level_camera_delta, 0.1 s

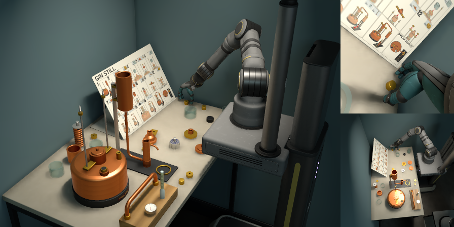R 77 1077 1867, 0 100 0, -70 0 72, 56, tips 12 5 105, 17 75 105, 4 72 105. Base. Camera 1841, 0 53 85, 100 0 0

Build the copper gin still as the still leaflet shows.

R499507500500500500493t500504500i500496500m500495500 B500500500
